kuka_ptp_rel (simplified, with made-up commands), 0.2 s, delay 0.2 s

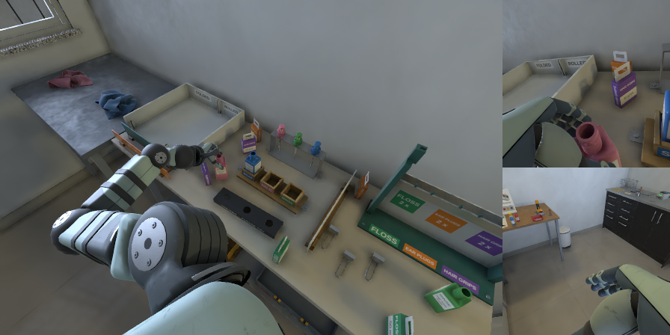R joints 167 7 18 92 83 -34 83, 469 -371 1325, 64 -26 -73, -57 -79 -21, 81, tips 13 -10 103, 18 89 104, 3 90 105, -11 90 102. L joints 125 142 62 112 43 26 -58, 282 588 910, 49 -19 -85, -37 -93 0, 55, tips 13 -7 105, 18 -73 106, 3 -76 105, -11 -74 102. Torso joints 787. Base. Head 58 50. Camera 93 68 1516, 34 54 -77, 85 -53 0

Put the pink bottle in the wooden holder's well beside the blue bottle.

R: PTP_REL {A1 -0.01, A2 -0.04, A3 -0.01, A4 -0.06, A5 0.02, A6 -0.03, A7 -0.04}
L: PTP_REL {A1 -0.05, A2 -0.04, A3 0.02, A4 0.00, A5 -0.01, A6 -0.02, A7 0.05}
L: GRIP(45.5)
L: SET_index({index_x 0.0, index_y 3.0, index_z -0.1})
L: SET_middle({middle_x 0.0, middle_y 3.1, middle_z 0.0})
L: SET_ring({ring_x 0.0, ring_y 1.8, ring_z 0.0})
